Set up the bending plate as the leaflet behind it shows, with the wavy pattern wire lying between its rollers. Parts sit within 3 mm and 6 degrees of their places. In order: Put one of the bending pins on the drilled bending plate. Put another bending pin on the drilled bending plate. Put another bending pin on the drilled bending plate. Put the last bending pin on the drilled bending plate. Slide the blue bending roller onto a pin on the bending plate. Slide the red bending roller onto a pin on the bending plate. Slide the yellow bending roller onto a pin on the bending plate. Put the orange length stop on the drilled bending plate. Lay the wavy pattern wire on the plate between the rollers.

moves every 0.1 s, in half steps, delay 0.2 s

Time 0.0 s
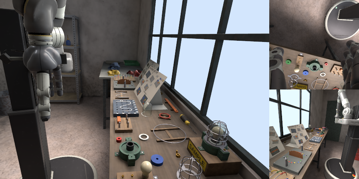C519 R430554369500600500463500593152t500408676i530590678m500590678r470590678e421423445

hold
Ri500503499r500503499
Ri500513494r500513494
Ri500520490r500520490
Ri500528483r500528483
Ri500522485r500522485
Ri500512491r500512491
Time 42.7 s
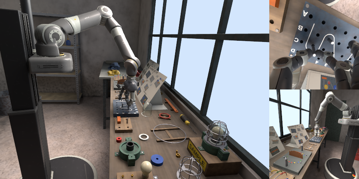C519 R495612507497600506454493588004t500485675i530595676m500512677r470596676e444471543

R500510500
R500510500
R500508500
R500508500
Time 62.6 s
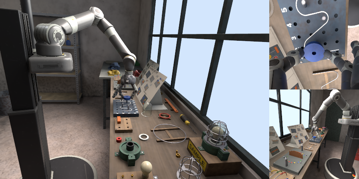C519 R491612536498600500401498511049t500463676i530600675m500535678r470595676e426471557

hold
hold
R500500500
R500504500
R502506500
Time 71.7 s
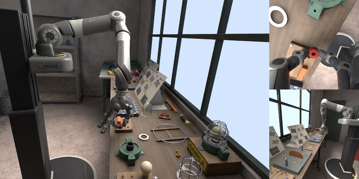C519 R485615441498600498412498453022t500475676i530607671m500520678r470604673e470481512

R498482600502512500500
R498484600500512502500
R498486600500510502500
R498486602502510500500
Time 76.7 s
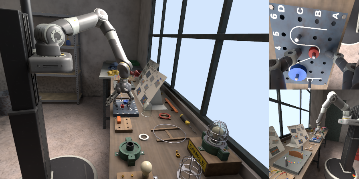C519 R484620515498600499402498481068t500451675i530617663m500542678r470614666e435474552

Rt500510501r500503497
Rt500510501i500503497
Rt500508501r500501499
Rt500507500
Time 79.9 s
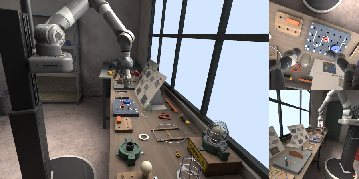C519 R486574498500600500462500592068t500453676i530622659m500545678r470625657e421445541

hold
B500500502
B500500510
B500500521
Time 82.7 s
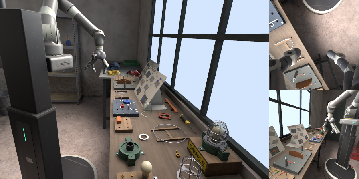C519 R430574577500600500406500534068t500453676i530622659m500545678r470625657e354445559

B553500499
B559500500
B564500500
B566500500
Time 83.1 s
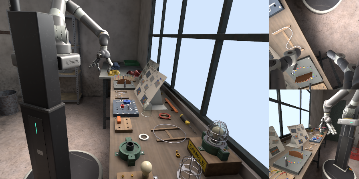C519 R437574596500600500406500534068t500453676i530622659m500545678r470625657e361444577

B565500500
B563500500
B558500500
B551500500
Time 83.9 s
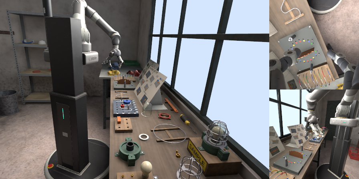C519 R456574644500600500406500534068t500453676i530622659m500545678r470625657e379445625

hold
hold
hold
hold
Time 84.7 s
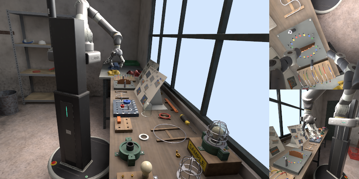C519 R459574650500600500406500534068t500453676i530622659m500545678r470625657e383445632

R596514498498502504500
R600514498500504504500
R600514498500504504500
R602512500500504502500
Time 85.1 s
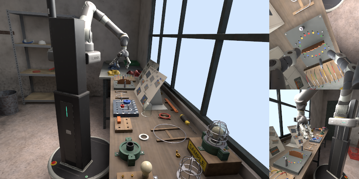C519 R473576650497600500407498536068t500453676i530622659m500545678r470625657e398450639

R600514502500504502500
R600514502500502502500
R600514502500502502500
R600514500502504502500
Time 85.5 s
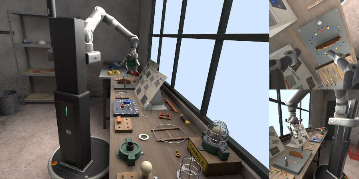C519 R498580650494600499408495539068t500453676i530622659m500545678r470625657e419459643

R600514496502504502500
R602512490502504504500
R599510484504506504500
R599510478504506502500
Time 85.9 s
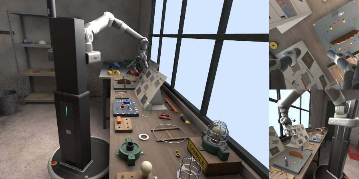C519 R518582650492600499409493541068t500453676i530622659m500545678r470625657e439468642

R594510476504506500500
R587510479504508500500
R565510485504508500500
R543508488
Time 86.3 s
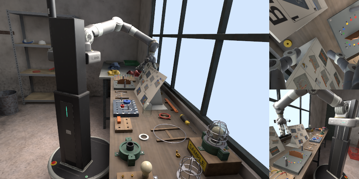C519 R542585646488599501411489544068t500453676i530622659m500545678r470625657e460478634

R520502494502502498500
hold
R500500500
hold
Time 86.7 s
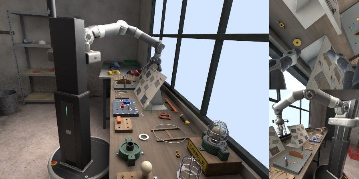C519 R552587643488599503413488548068t500453676i530622659m500545678r470625657e469484628

R502502498
R514506495502500500500
R527512488502502500500
R535522481504502500500
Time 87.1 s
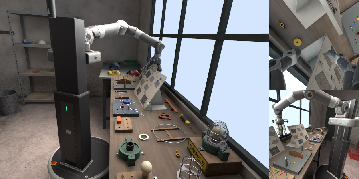C519 R553587643489599503413489548068t500453676i530622659m500545678r470625657e469484628

R534532475
R526540472504500500500
R518542470506498500500
R509544467506498500500
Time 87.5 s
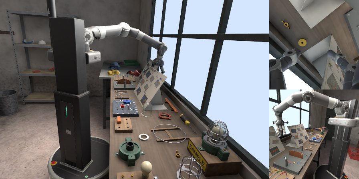C519 R559592639488599505413487548068t500453676i530622659m500545678r470625657e475489623

R505544467506498498500
R501546468
R501542464504502498500
R503536464504504498500
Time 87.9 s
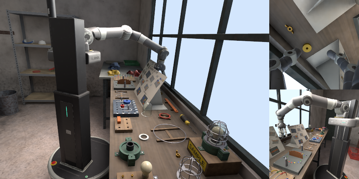C519 R562601632489599509413486546068t500453676i530622659m500545678r470625657e479494620

R505530463502506496500
R505522467502510496500
R508516469500514496500
R512514471500518494500
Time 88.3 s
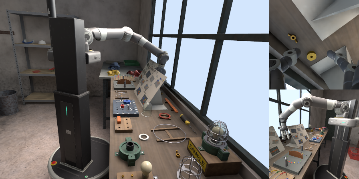C519 R563610624491599511414486548068t500453676i530622659m500545678r470625657e481497618

R514514477499520492500
R515512489497522492500
R516514499495524492500
R517514511493524491500
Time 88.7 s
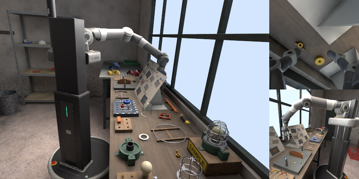C519 R566613618496599512420490559068t500453676i530622659m500545678r470625657e481498618

R516514519493522491500
R514512525495520490500
R512510525497518492500
R510510525499514492500
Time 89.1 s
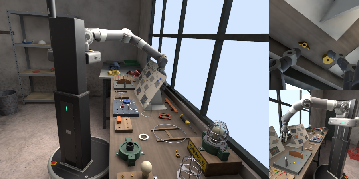C519 R569616619503600509430496571068t500453676i530622659m500545678r470625657e479501621

R510510525499510492500
R506508528500508494500
R504508528502508496500
R502510526504506498500
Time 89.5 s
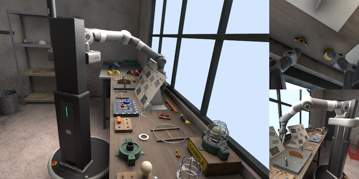C519 R572619625511599506440501580068t500453676i530622659m500545678r470625657e477504624

R500508524
R499504514502502500500
hold
R500500500
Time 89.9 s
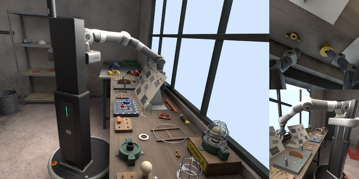C519 R573621631513599507444501583068t500453676i530622659m500545678r470625657e476507625

hold
R500500502
R501502508
R499506514502500500500
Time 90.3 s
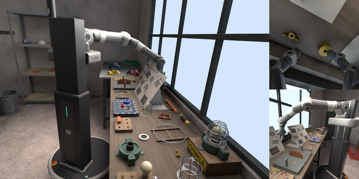C519 R573621632513599508445501583068t500453676i530622659m500545678r470625657e476507625

R497510518504500500500
R497512516
R497512514502498500500
R497514514
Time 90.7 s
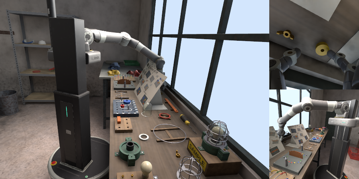C519 R572623635513599509445499583068t500453676i530622659m500545678r470625657e476508625

R497516510502496502500
R495516506
R496510502500498500500
hold
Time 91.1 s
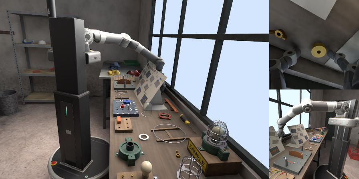C519 R572626638512599510443498582068t500453676i530622659m500545678r470625657e476511624

hold
hold
Rt500504500i500503498m500496500
Rt500505500m500495500
Rm500495500
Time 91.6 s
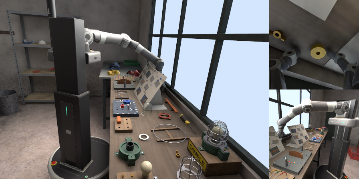C519 R571627638512599510442499582068t500453676i530622659m500545678r470625657e476511624

Rt500505500m500495500
Rt500505500m500494500
Rt500505500m500499500
Rt500505500m500501500
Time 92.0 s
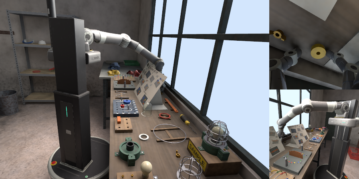C519 R571627638512599510442499582061t500456676i530624657m500540678r470625657e476511624

R500502500t500505500
Rt500505500
Rt500505500
Rt500505500
Rt500506500
Rt500506500
Rt500506500
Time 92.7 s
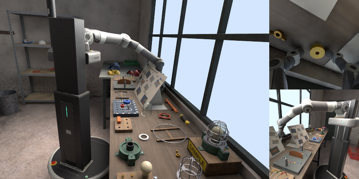C519 R571626638512599510442499582053t500462676i530625657m500539678r470625657e476511624

Rt500506500
Rt500506500
Rt500506500
Rt500506500
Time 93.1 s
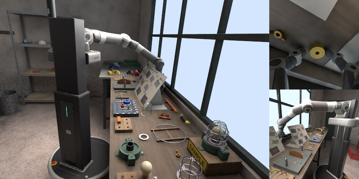C519 R571626638512599510442499582048t500468676i530625657m500539678r470625657e476511624

Rt500506500
Rt500506500
Rt500506500
Rt500506500
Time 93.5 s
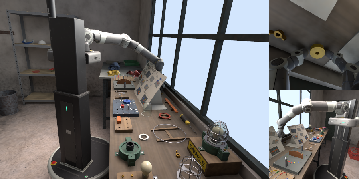C519 R571626638512599510442499582043t500473676i530625657m500539678r470625657e476511624

Rt500506500
Rt500502499m500498499
Rt500505498i500498502m500492499r500498502
Rt500508496i500493506m500486497r500493506
R500502500t500510496i500493506m500484497r500493506
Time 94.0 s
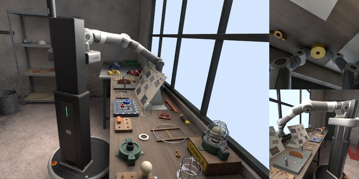C519 R571626638512599510442499582038t500478677i530625657m500539678r470625657e476511624

R502492496i500492506r500492506
R503482490500500500500i500492506m500485497r500492506
R505476482498500498500i500492506r500492506
R502476476496498498500i500492505r500492505
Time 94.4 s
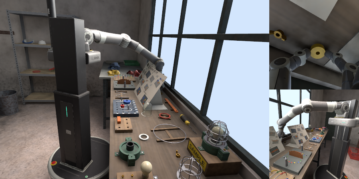C519 R571626638512599510442498582034t500479675i530618663m500537678r470618663e476511624

R502478474494494498500i500492505r500492505
R500484470494492500500i500492505r500492505
R498486470496492502500i500492505r500492505
R498486470496492502500i500492504r500492504
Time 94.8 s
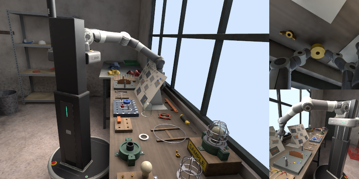C519 R572621633513599508440502580034t500479675i530608670m500537678r470608670e476507625

R496486470496490502500
R494488470496490502500i500496502r500496502
R492488473496488504500i500496501r500496501
R490486473496486506500
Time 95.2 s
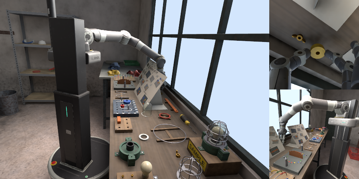C519 R571619626511599506435503576034t500479675i530598675m500537678r470598675e476504624

R488484475497482508500e505492494
R488484481499480508500e505494494
R489488489499484508500
R492492495498490506500
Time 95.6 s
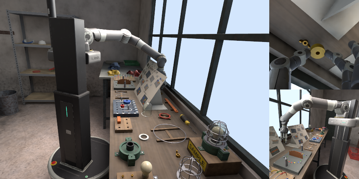C519 R569616620506600504427502568034t500479675i530594676m500537678r470594676e477501623

R496494498498494502500
hold
hold
hold
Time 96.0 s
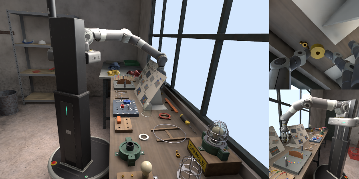C519 R568614618502600504421500561034t500479675i530594676m500537678r470594676e478501623

R498486506498498504500
R497472512495494508500
R495462514491490511500
R491460513487488511500
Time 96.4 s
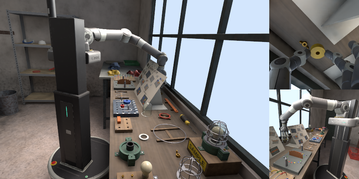C519 R567612619500600502420499560034t500479675i530594676m500537678r470594676e478500622

R489458515487490509500
R487460519489494507500
R488460521493498507500
R488462523494500504500
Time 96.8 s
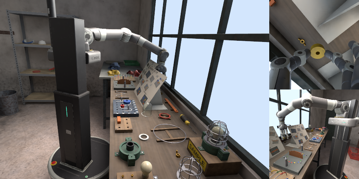C519 R566604622494600494416498554034t500479675i530594676m500537678r470594676e478499622

R488464525494504502500
R486464527494506502500
R486466527496506502500
R484468529496508502500
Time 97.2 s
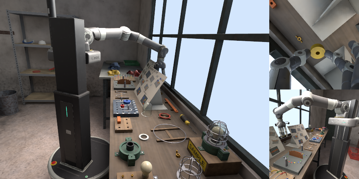C519 R563596627491599489416498554034t500479675i530594676m500537678r470594676e476496624

R480470532496510500500
R475472534496510498500
R467476537496510496500
R457482540496510496500
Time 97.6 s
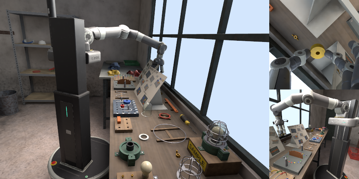C519 R559588634490598486420500560034t500479675i530594676m500537678r470594676e473493627

R445490541495510492500
R435496539493512491500
R427500538493514489500
R422500532493514489500
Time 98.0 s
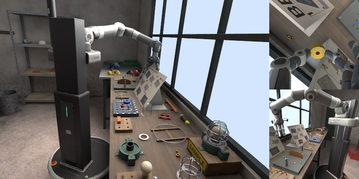C519 R548586643493598484426506567034t500479675i530594676m500537678r470594676e463488635

R418498523491516491500
R417492513493520491500
R421490490495524492500
R429494464498526494500
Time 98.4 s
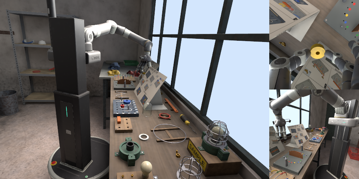C519 R531585649499598479435516575034t500479675i530594676m500537678r470594676e443483646

R445498438502526496500
R459504421504524498500
R470508408504522498500
R474512402506522498500
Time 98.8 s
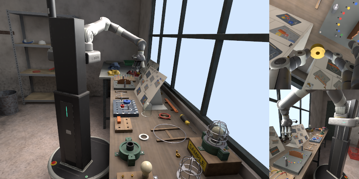C519 R517585639500598479452518586034t500479675i530594676m500537678r470594676e427477650

R476514398506524498500
R477514395506524498500
R479516395506524498500
R479518395506526498500e533496487
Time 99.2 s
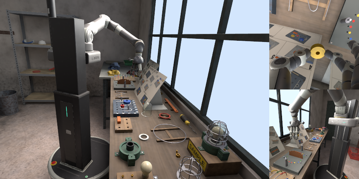C519 R511588617500599484468515594034t500479675i530594676m500537678r470594676e427472648

R479520393506528496500
R481520395504528496500
R481518395504528496500
R483518395504528494500
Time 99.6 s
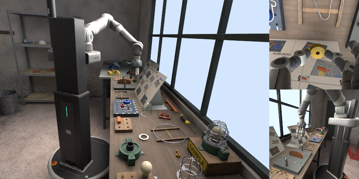C519 R507592594500599489489511599034t500479675i530594676m500537678r470594676e434470645

R483518395504528494500t500508497m500484496e564508471
R483518395504528494500e569512464
R483518395504528494500e573512458
R483516393504528494500e575512454
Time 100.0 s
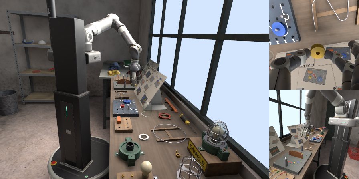C519 R503597571502600492510507599034t500479675i530594676m500537678r470594676e448470639

R483512393501528492500e574514446
R483512393501528492500e575516438
R483512395501528492500e573518434
R483512395501528492500e570520428
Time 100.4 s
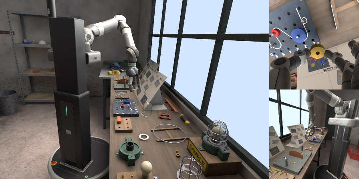C519 R500600547506600494532504595034t500479675i530594676m500537678r470594676e465473628

R483514395501530492500e570522418
R483518395499530492500e565524412
R484524401500526494500e557530415
R487528409500524494500e550534418
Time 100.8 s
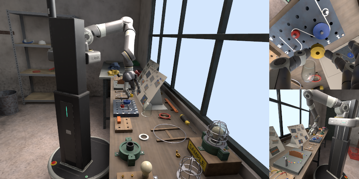C519 R497604524510599494552500585034t500479675i530594676m500537678r470594676e481477611

R490528431500518496500e537530435
R493522458498512498500e521524458
R497512482e509514483
R500502496e502504496
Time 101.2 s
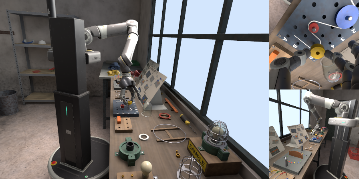C519 R494610506513599492565498576034t500479675i530594676m500537678r470594676e492484593

Re498502504
hold
hold
R498502500
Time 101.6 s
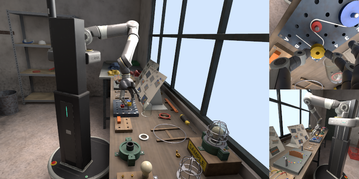C519 R494611505513599491566498575034t500479675i530594676m500537678r470594676e493486591

R498508500
R500510500
R500510500
R500510500
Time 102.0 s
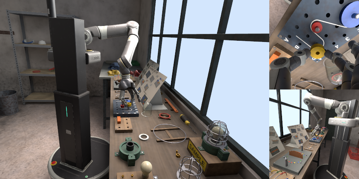C519 R494612505513599491566498575034t500479675i530594676m500537678r470594676e493487591

R500510500
R500508500
R500508500
R500510500
